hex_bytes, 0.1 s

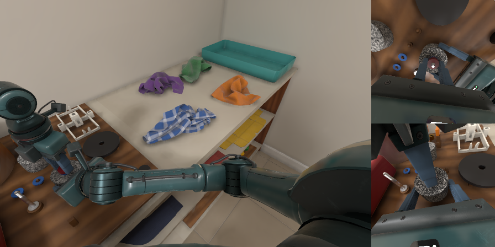R -314 434 268, -76 52 40, 47 0 88, 73. L -326 394 275, 1 100 -1, 95 -1 -32, 27. Base. Camera 1329, 0 66 75, 100 0 0

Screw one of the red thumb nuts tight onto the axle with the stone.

8008008008008008006D1800800800800800800FFF800800800
